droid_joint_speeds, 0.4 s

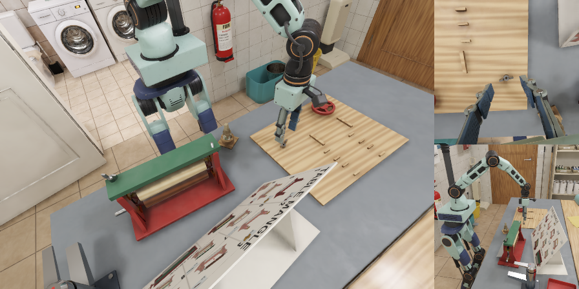R joints -8 47 19 94 -20 43 23, 532 191 910, 0 0 -100, 22 -98 0, 60. Torso joints 428. Base. Camera 848 -196 1407, -60 27 -75, 52 85 -11

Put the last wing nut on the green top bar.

[0.00, 0.01, 0.00, 0.00, 0.00, -0.01, 0.00, 0.63, 0.000, 0.000, 0.000, 0.000]
